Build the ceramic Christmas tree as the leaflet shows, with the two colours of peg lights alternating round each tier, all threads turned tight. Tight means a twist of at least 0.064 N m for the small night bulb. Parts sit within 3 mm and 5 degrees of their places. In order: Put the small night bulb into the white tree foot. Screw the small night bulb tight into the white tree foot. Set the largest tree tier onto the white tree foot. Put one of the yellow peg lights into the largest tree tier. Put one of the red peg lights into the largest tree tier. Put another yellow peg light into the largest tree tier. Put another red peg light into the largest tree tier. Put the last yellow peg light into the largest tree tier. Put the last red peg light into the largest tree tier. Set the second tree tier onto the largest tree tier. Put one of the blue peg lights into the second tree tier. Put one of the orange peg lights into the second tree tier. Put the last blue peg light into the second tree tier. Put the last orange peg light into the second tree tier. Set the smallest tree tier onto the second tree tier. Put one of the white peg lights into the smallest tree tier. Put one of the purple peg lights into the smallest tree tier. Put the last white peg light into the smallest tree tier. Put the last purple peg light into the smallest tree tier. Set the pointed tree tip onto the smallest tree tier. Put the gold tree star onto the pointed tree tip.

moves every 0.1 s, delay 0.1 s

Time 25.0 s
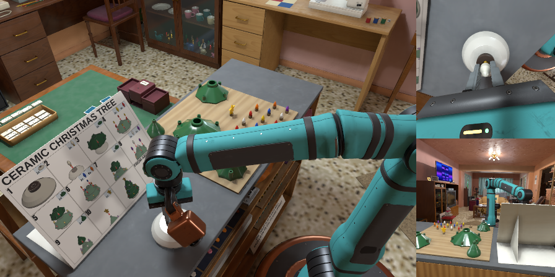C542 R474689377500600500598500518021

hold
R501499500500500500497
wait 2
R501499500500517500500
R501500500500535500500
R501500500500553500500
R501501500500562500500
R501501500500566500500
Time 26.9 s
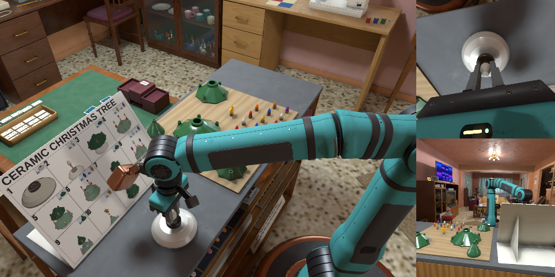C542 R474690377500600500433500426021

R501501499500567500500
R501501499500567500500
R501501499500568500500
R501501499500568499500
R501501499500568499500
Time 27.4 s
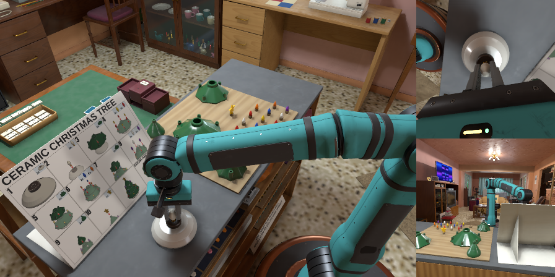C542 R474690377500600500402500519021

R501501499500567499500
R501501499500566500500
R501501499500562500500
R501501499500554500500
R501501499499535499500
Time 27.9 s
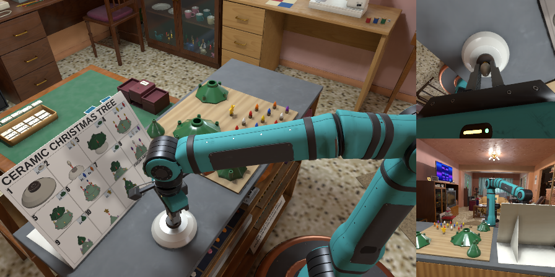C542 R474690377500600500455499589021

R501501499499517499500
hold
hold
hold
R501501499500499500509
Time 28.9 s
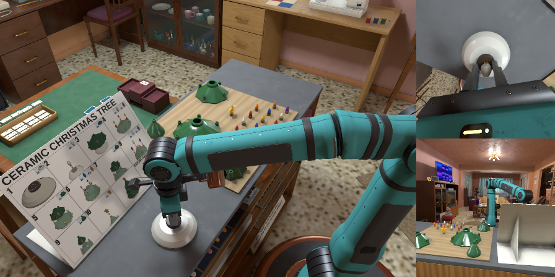C542 R474690377501600500484500599030

R501499500500467500500
R501499500499450500500
R501498500500441500500
R501498500500436501500
R501499500500435501500
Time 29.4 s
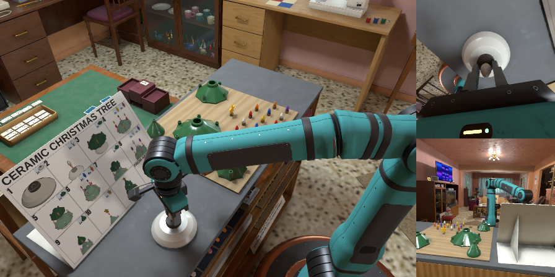C542 R474690377501600500430501572030

R501499500500435501500
R501499500500435500500
R501499500500434500500
R501499500500434500500
R501499500500434501500
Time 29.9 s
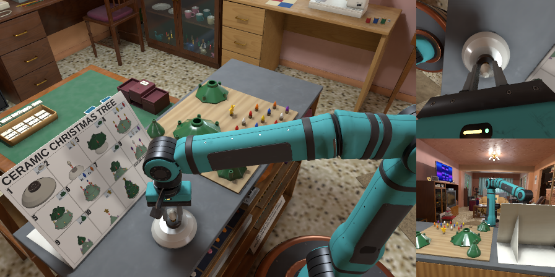C542 R474690377501600500402501480030

R501498500500435501500
R501498500500435501500
R501498500500435500500
R501499500499435500500
R501499500499434500500
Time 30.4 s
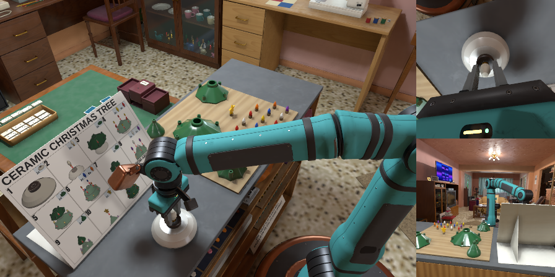C542 R474690377500600501463501407030

R501499501499434500500
R501499500500434500500
R501499500500435500500
R501499500499435500500
R501498500499435500500
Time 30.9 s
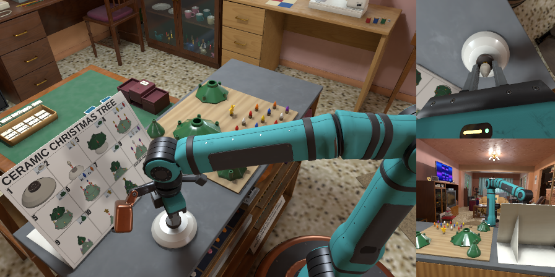C542 R474690377500600501559501419030

R501498500499435500500
R501499500500435500500
R501499500500435500500
R501499500500434500500
R501499500500434500500
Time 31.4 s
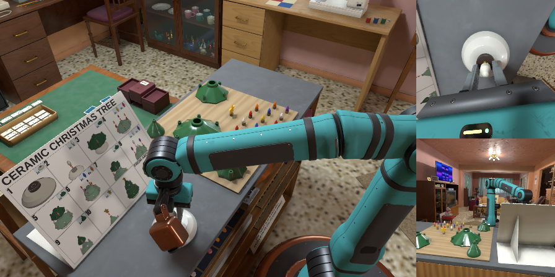C542 R474690377499600500600501505030

R501499500500434499500
R501499500501436499500
R501499500501440500500
R501498500500448500500
R501498500500466500500
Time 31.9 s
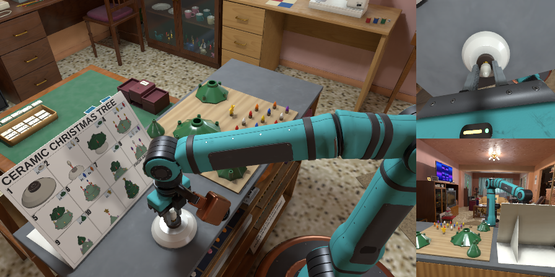C542 R474690377500600500552500585030

hold
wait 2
R501499500500500500500
hold
hold
R501499500500500500489
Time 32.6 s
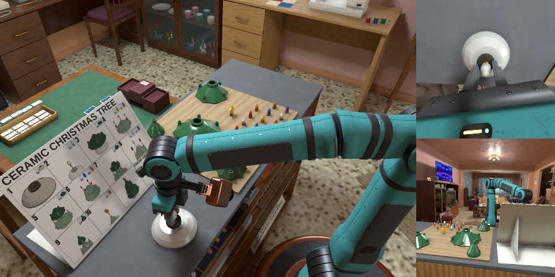C542 R474690377500600500533500595030

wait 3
R501499499500500500497
hold
hold
R501499499500517500500
R501500500500535500500
R501500500500553500500
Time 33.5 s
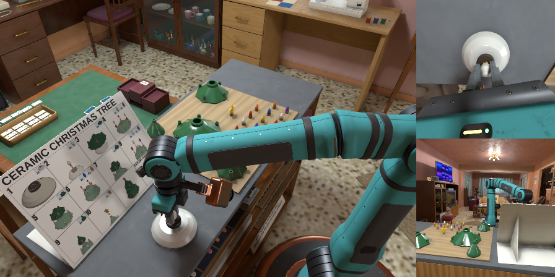C542 R474690377500600500542500591021

R501501499500562500500
R501501499500566500500
R501501499500568500500
R501501499500568500500
R501501499500568500500
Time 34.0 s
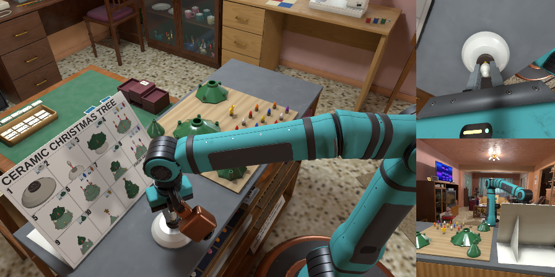C542 R474690377500600500598500519021

R501501499500567501500
R501501499500567501500
R501501499500567501500
R501501499499568501500
R501501499500568501500
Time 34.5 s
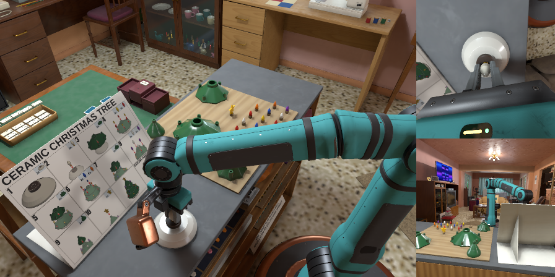C542 R474690377500600500567500426021

R501501499500568501500
R501501499500567500500
R501501499500567500500
R501501499500567500500
R501501499500568500500
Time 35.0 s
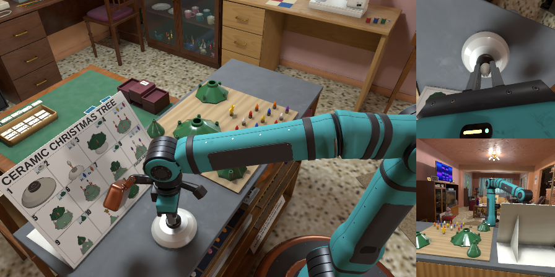C542 R474690377500600500471500404021

R501501500500568500500
R501501500500568500500
R501501500501567500500
R501501499501566500500
R501501499501562500500
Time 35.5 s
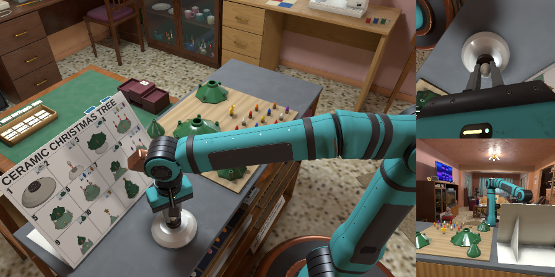C542 R474690377500600500403500476021

R501501499500554500500
R501501500500536499500
hold
hold
hold
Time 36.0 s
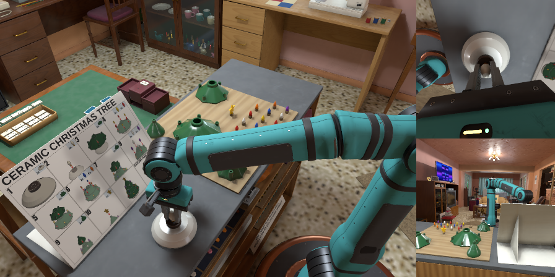C542 R474691377500600500406500535021

hold
R501500500500500500509
hold
hold
hold
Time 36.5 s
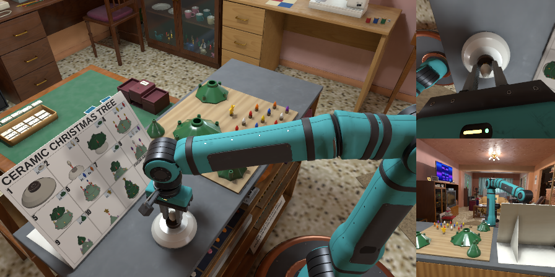C542 R474691377501600500406501535030

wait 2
R501492500
R501483501
R502469501
R502460504500498501500
R503463514500494501500
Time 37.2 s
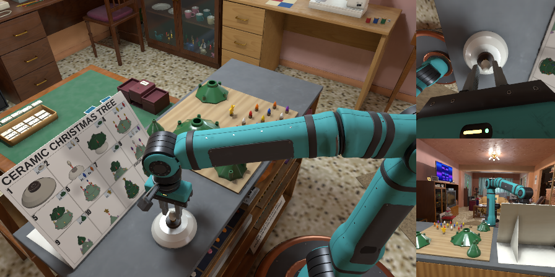C542 R474683377500600500406500535030

R504473526500489500532
R506486540500484500500
R508494550500481500500
R509499556500478500500
R510500558500477500500
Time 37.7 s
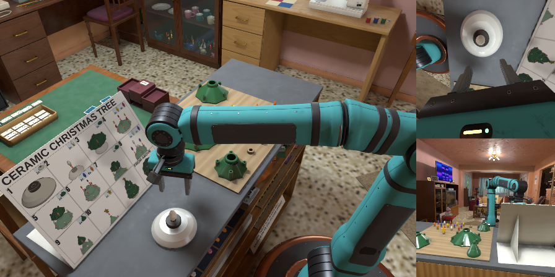C542 R477676394500600499401500512062

R509501559501477500500
R509501559501477500500
R509500559501477500500
R509500558501477500500
R509500558501477501500
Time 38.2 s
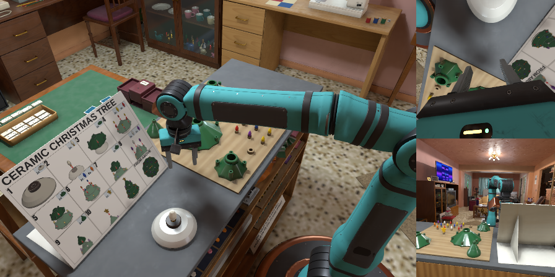C542 R481676419500600499403500477062

R509501559501477501500
R510501559501477500500
R509500559501477500500
R509501558501477500500
R509500558501477500500
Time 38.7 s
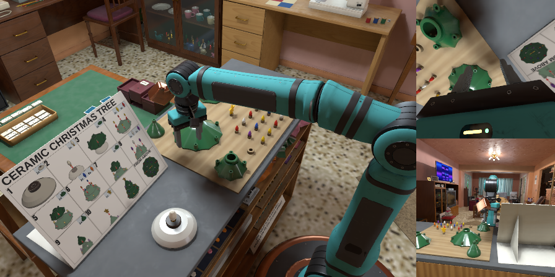C542 R485677445500600499417500445062

R509500558501477500500
R509500557501478500500
R509500554501479500500
R508502549500481500500
R506507540500484500500
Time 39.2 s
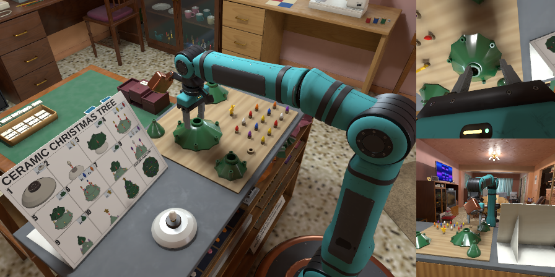C542 R489677469500600500439500420062

R505513529500488500500
R503515517501493500500
R502513506
R501507501
hold
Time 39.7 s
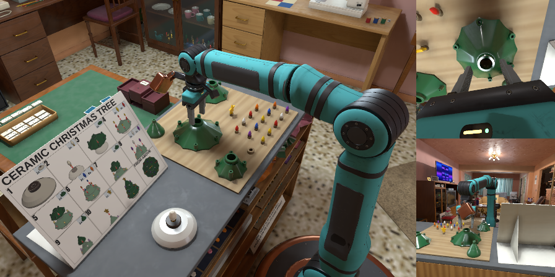C542 R491683477500600500449500414062

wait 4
R500499498
hold
hold
hold
R501503498
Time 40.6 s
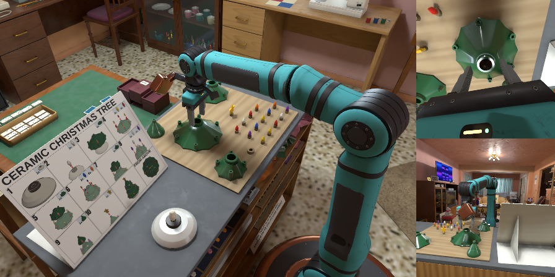C542 R490683477500600500449500414062

R501508498
R500511499
R500510499
hold
hold
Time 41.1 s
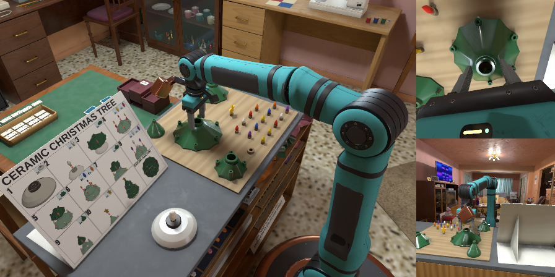C542 R490687477500600500449500414062

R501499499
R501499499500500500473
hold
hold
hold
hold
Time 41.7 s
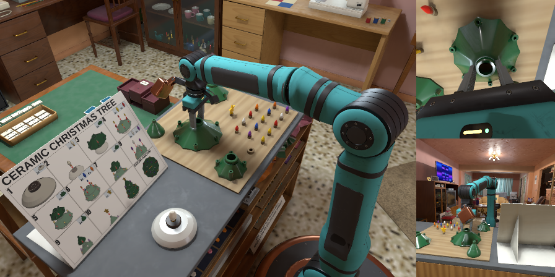C542 R491687477500600500449500414044

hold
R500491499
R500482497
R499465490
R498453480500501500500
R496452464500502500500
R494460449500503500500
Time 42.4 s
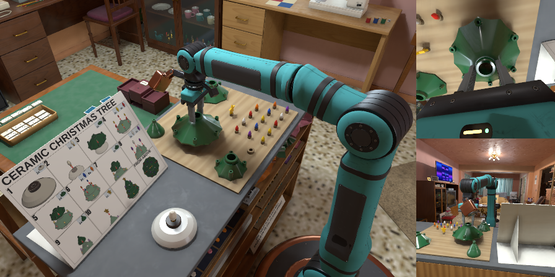C542 R490676473500600500448500415044

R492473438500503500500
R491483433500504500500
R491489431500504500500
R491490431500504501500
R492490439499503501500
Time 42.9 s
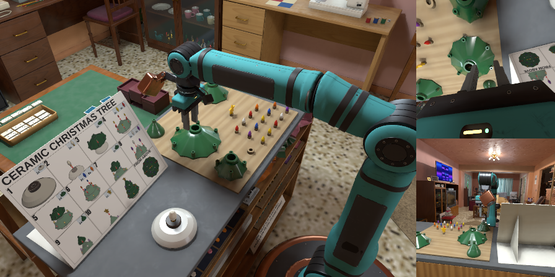C542 R485666443500600501443501418035

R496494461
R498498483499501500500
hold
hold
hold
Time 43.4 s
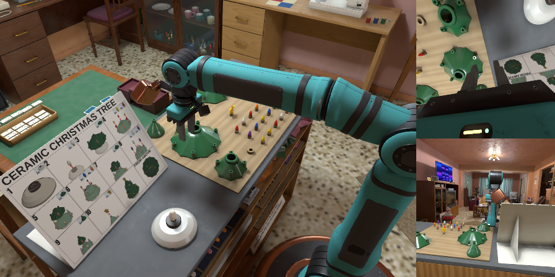C542 R483665434500600500442500419035

R502501505500498500527
R503504513500497500500
R504509526500493500500
R506514539500490500500
R508518549500487500500
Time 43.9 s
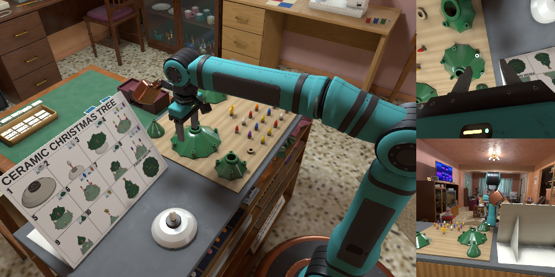C542 R484667439500600500446500416062

R509519554500486500500
R509520554500486500500
R508520551501487500500
R506522539501490500500
R504523526501493500500
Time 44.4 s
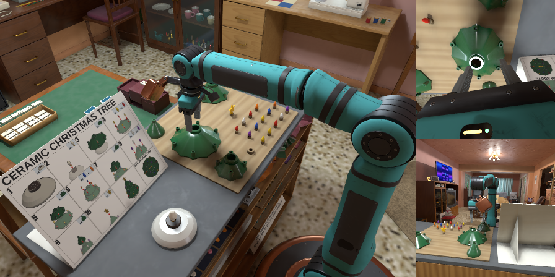C542 R488677463500600500465500406062

R503520513
R502514505
hold
R501502499
hold
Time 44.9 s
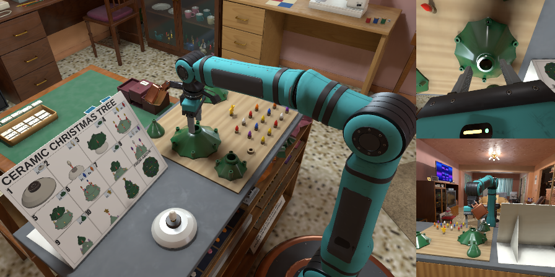C542 R489683467500600500468500405062

hold
hold
R500504499
R500509499
R500511499
R500510499
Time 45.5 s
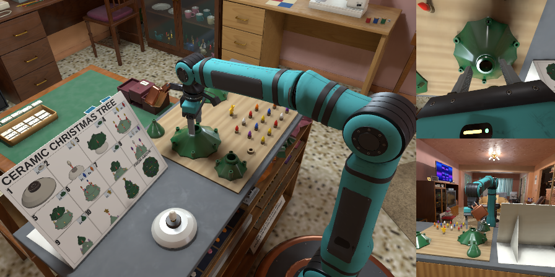C542 R489686467500600500468500405062

hold
hold
hold
R501499499500500500473
hold
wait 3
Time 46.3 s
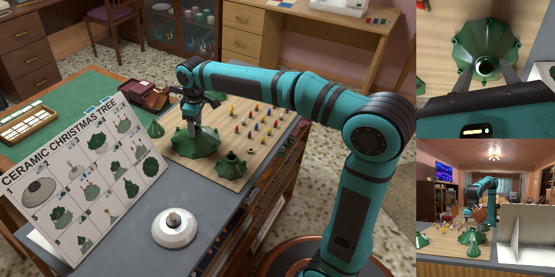C542 R489688467500600500468500405055

hold
hold
hold
hold
R500499499500500501490
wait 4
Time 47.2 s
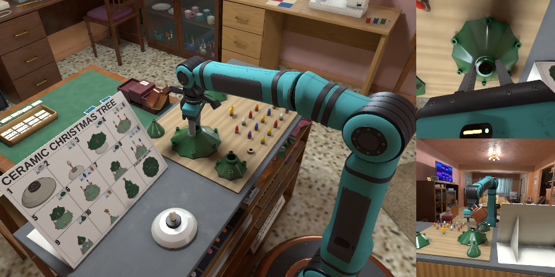C542 R489688467500600500468500405042

R501499499
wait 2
R501492499
R500484498
R499469492
R498458482
R497456467500502500500
R495463454500503500500
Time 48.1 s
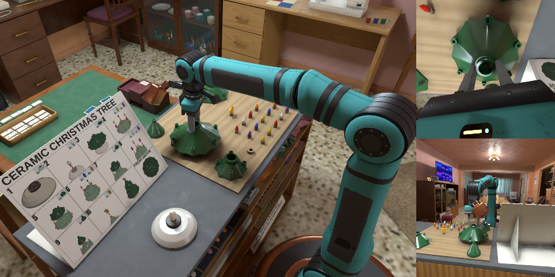C542 R488678464500600500468500405042

R493473444500503500500
R492481439500503500500
R492485436500503500500
R491486436500504500500
R492486436500504500500
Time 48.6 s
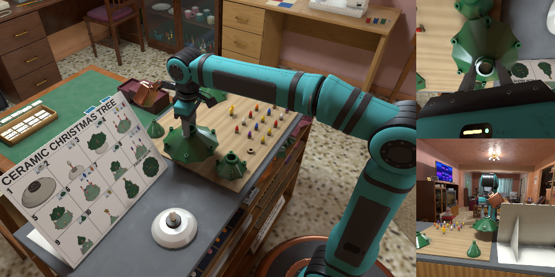C542 R484668439500600500463500407042

R492487436499504500500
R492487436499503500500
R492487436499503501500
R492487436500503501500
R492487436500504501500
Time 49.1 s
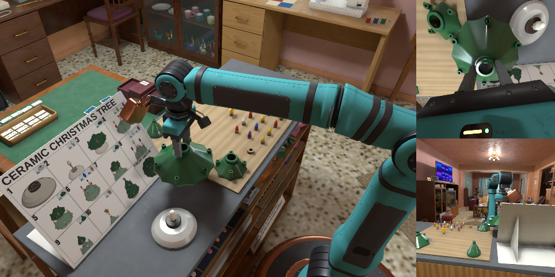C542 R480663415500600500459500409042

R492486436500504500500
R492487437499504500500
R492490442499503500500
R493496448499503500500
R495507461
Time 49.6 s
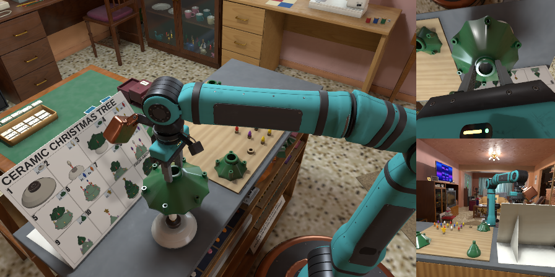C542 R475658385500600500453500412042

R497517474
R499519487
R500515495
R501507499
hold
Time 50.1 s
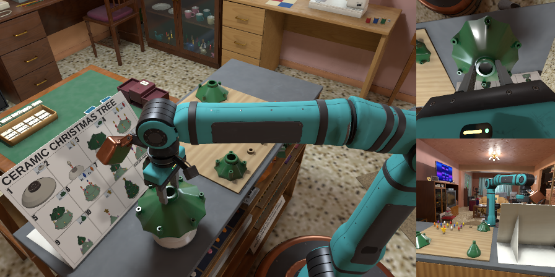C542 R474665377500600500452500412042

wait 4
R501498501
hold
R502498501
hold
hold
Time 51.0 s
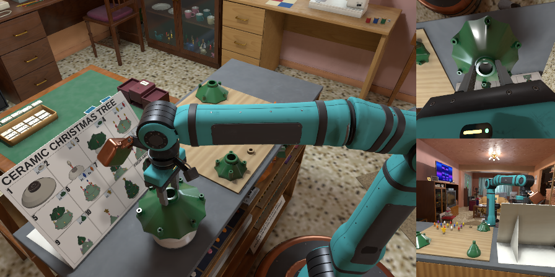C542 R474666377500600500452500412042

R501503500
R501510500
R501520500500501500500
R501527500
R501527500
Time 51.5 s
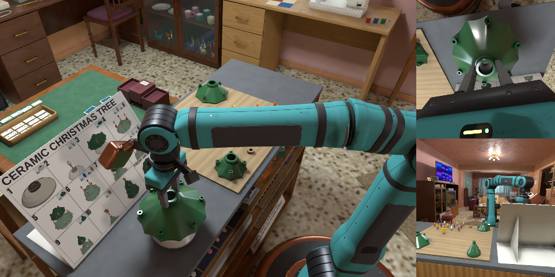C542 R474669377500600500452500412042

R501522500
R501515500
R501511500
R501508500
R501506500
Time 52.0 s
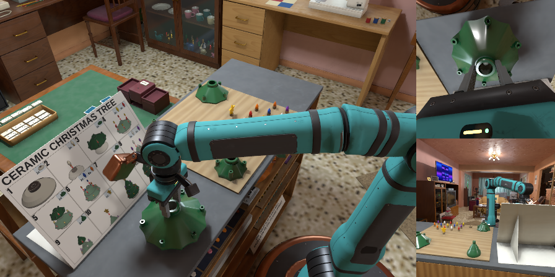C542 R474680377500600500451500413042

hold
hold
R501499500
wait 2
R501500500500500500514
hold
